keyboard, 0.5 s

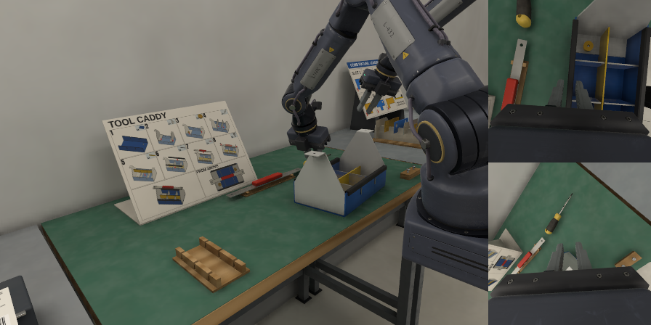R 384 183 1094, -30 87 39, 95 32 3, 22. L 196 312 958, 29 91 31, 73 0 -68, 22. Base. Camera 1253, -2 30 95, 100 6 0

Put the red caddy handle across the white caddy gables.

L> a77 r25 w58 e5 z24
